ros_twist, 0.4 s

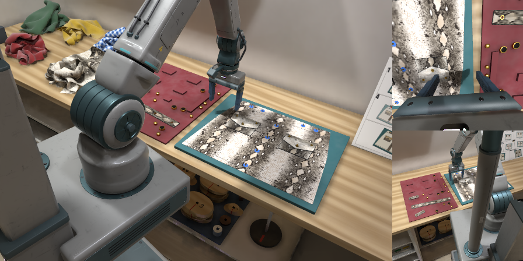R 558 96 80, 0 0 -100, -18 98 0, 90. Base. Camera -211 -485 712, 58 53 -62, 70 -72 4

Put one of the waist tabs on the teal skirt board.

twist: {linear: {x: -0.057, y: 0.222, z: -0.002}, angular: {x: 0.02, y: -0.01, z: 0.00}}
gripper: {position: 0.090}
cmd_vel: {linear: {x: 0.000, y: 0.000}, angular: {z: 0.000}}
